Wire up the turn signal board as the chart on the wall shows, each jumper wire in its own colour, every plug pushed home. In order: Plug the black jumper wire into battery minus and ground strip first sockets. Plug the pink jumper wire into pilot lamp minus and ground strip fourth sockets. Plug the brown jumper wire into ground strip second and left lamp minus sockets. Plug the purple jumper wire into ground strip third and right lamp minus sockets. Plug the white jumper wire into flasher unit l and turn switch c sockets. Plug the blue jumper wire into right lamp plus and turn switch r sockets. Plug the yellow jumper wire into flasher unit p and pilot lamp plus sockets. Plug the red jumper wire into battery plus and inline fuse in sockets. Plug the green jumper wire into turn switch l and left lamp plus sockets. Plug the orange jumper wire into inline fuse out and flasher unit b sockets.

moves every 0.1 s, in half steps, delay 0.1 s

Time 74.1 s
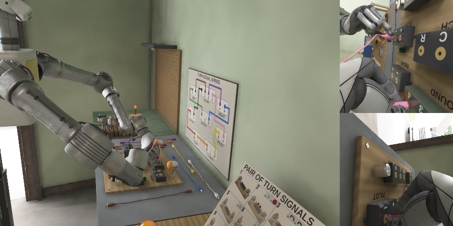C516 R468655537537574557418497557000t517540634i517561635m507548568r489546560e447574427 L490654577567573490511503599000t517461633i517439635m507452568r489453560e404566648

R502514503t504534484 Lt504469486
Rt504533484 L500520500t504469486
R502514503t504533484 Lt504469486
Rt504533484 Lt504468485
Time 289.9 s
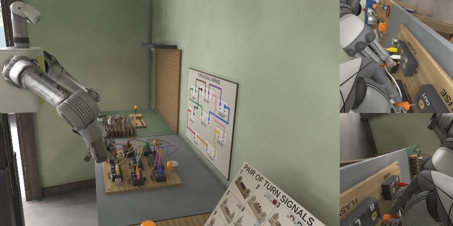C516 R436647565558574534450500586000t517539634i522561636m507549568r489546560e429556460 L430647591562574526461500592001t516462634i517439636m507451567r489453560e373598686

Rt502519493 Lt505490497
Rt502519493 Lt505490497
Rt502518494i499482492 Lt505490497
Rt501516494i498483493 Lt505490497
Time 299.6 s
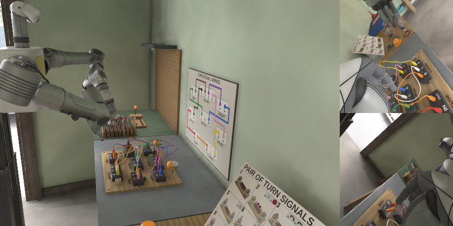C516 R423606537522595521451492587042t512511634i516591635m507547580r489544571e398531432 L422606610524597506461505592042t512489634i516409635m507453580r489457571e378536712

done
